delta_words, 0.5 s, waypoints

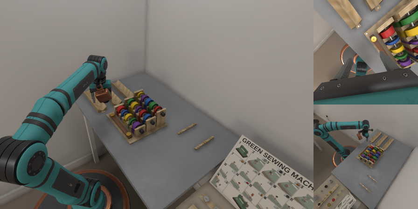R -274 642 859, 0 100 0, 98 0 21, 80. Camera 811, 4 61 79, 100 -6 0

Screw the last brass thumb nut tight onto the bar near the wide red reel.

done
